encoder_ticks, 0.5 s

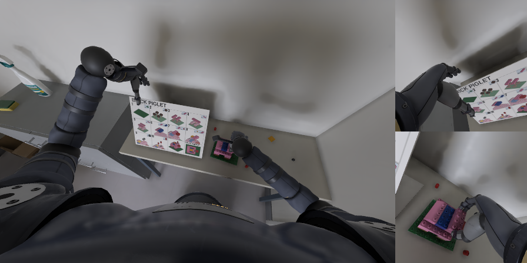R joints 11 30 -46 116 -6 -84 66, 441 -150 868, 1 0 -100, 97 -25 1, 57, tips 15 10 124, 23 82 125, 6 82 125, -10 43 56, -22 41 51. L joints 35 42 -17 117 40 -98 31, 533 283 1111, 0 0 -100, -100 0 0, 96, tips 15 12 123, 21 -106 124, 4 -106 125, -13 -107 122, -28 -104 102. Torso joints 812. Base. Camera 115 7 1508, 52 5 -85, 9 -100 0
2171,2386,1524,3363,1985,1092,2794,57,15,10,124,23,82,125,6,82,125,-10,43,56,-22,41,51,2449,2531,1851,3381,2501,937,2396,96,15,12,123,21,-106,124,4,-106,125,-13,-107,122,-28,-104,102,812,0,0,2048

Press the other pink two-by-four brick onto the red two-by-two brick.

2162,2384,1519,3336,1978,1115,2801,42,20,58,110,22,58,121,5,58,119,-10,43,56,-21,41,51,2454,2527,1847,3375,2500,937,2394,96,15,12,123,21,-106,124,4,-106,125,-13,-107,122,-28,-104,102,811,0,0,2048
